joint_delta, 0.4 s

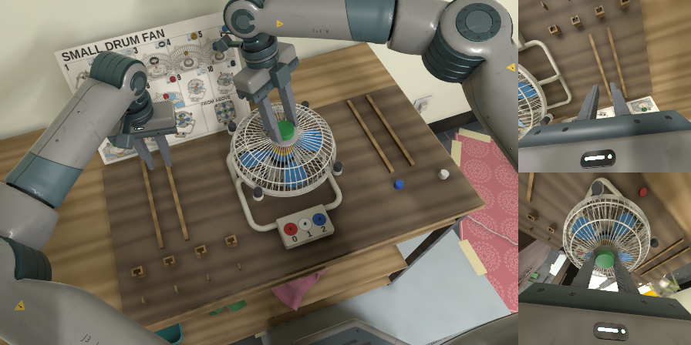R joints 107 -3 -102 60 -59 104 32, 601 54 211, -29 -17 -94, 50 -87 0, 44. L joints 96 48 -89 91 93 -95 -146, 653 329 150, 1 0 -100, 16 99 0, 28. Torso joints 631. Base. Camera 150 250 849, 49 -15 -86, -33 -94 -2

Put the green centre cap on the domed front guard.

R498500499501499498500490 L500500500500500501500500 B500500500
